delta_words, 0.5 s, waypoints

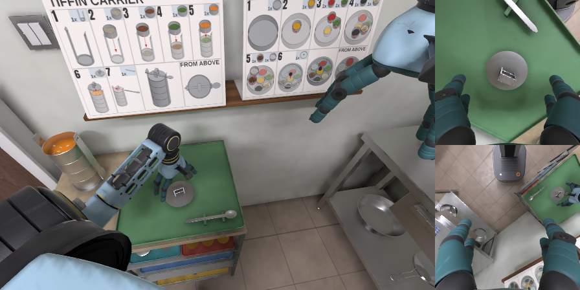R 210 181 210, 0 100 0, -85 0 52, 112, tips 19 -66 131, 19 66 131, -19 66 131, -19 -66 131. L -147 609 389, -1 100 0, -66 0 -75, 112, tips 19 73 127, 19 -73 127, -19 -73 127, -19 73 127. Base. Head 31 47. Camera 1487, 0 73 68, 100 0 0

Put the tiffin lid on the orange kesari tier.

R right 0 tipaway 0 L right 2 down 79 away 1 tipright 1i500500499m500500500r500500500 B500500500
